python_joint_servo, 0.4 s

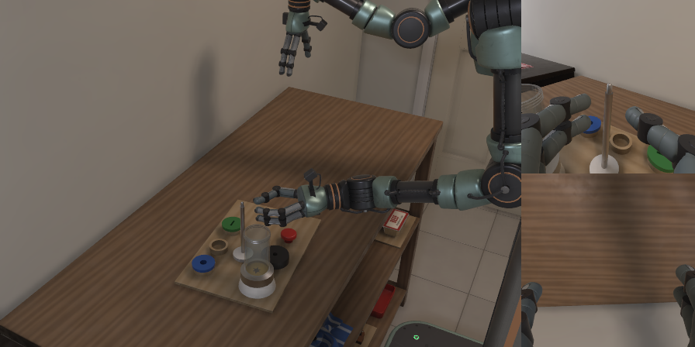R joints 48 -18 65 -13 -115 -82, 614 -86 307, 0 0 -100, 0 100 0, 126, tips 0 -75 146, 12 74 147, -12 74 147. L joints -20 4 92 78 36 24, 471 393 152, 82 56 -10, 56 -83 0, 33, tips 0 26 145, 12 -25 147, -12 -24 146. Torso joints 927. Base. Camera -33 1335 928, 40 -74 -54, -88 -47 0
right.servo_j([0.846, -0.320, 1.141, -0.233, -2.002, -1.426])
right.gripper.move(0.126)
right.move_thumb(0.000, -0.075, 0.146)
right.move_index(0.012, 0.074, 0.147)
right.move_middle(-0.012, 0.074, 0.147)
left.servo_j([-0.353, 0.068, 1.601, 1.357, 0.626, 0.417])
left.gripper.move(0.033)
left.move_thumb(0.000, 0.026, 0.145)
left.move_index(0.012, -0.025, 0.147)
left.move_middle(-0.012, -0.024, 0.146)
torso.move(0.927)
base.move(0.000, 0.000, 0.000)

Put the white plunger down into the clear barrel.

right.servo_j([0.844, -0.321, 1.145, -0.234, -2.004, -1.427])
left.servo_j([-0.274, 0.101, 1.517, 1.389, 0.629, 0.415])
left.gripper.move(0.025)
left.move_thumb(0.000, 0.022, 0.145)
left.move_index(0.012, -0.020, 0.147)
left.move_middle(-0.012, -0.019, 0.146)
